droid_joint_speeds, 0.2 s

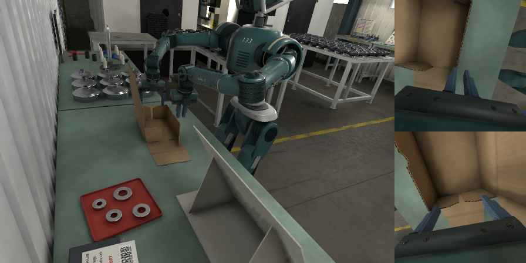R joints 83 33 -97 92 83 -78 -27, 486 -136 942, 2 1 -100, 100 -5 2, 98. L joints 82 34 -93 108 84 -74 -19, 412 65 967, 0 -20 -98, -100 5 -1, 16. Torso joints 464. Base. Camera 810 992 1454, -41 -77 -49, -90 42 9

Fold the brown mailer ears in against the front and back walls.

[0.00, 0.00, 0.00, 0.00, 0.00, 0.00, 0.00, 0.11, 0.16, 0.23, -0.22, 0.17, -0.13, -0.43, -0.02, 0.85, 0.001, 0.000, 0.000, 0.00]
